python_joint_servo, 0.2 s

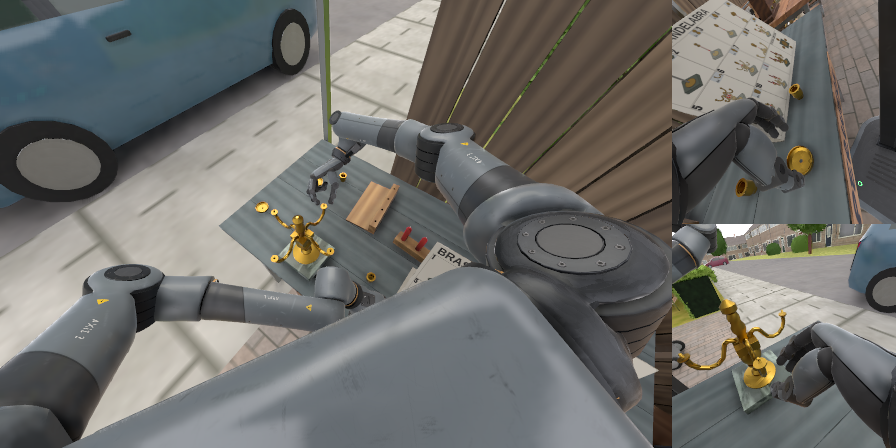R joints 60 39 -72 44 139 -83 -52, 535 -162 162, -67 24 -71, 34 94 0, 26, tips 16 26 124, 25 68 125, 6 68 125, -13 40 67. L joints 54 18 -108 110 47 -36 -6, 173 -151 66, 0 1 -100, 52 86 1, 66, tips 17 -5 123, 27 -88 125, 6 -88 124, -13 -40 66. Torso joints 751. Base. Head -23 59. Camera 112 -26 750, 47 -20 -86, -39 -92 0
right.servo_j([1.049, 0.673, -1.261, 0.776, 2.423, -1.456, -0.910])
right.gripper.move(0.026)
right.move_thumb(0.016, 0.026, 0.124)
right.move_index(0.025, 0.068, 0.125)
right.move_middle(0.006, 0.068, 0.125)
right.move_ring(-0.013, 0.040, 0.067)
left.servo_j([0.946, 0.309, -1.879, 1.925, 0.817, -0.632, -0.106])
left.gripper.move(0.066)
left.move_thumb(0.017, -0.005, 0.123)
left.move_index(0.027, -0.088, 0.125)
left.move_middle(0.006, -0.088, 0.124)
left.move_ring(-0.013, -0.040, 0.066)
torso.move(0.751)
base.move(0.000, 0.000, 0.000)
head.move(-0.400, 1.032)

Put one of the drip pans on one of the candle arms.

right.move_thumb(0.017, 0.026, 0.124)
right.move_ring(-0.013, 0.040, 0.066)
left.servo_j([0.937, 0.306, -1.884, 1.912, 0.811, -0.624, -0.112])
left.gripper.move(0.067)
left.move_thumb(0.017, -0.006, 0.123)
left.move_middle(0.006, -0.089, 0.124)
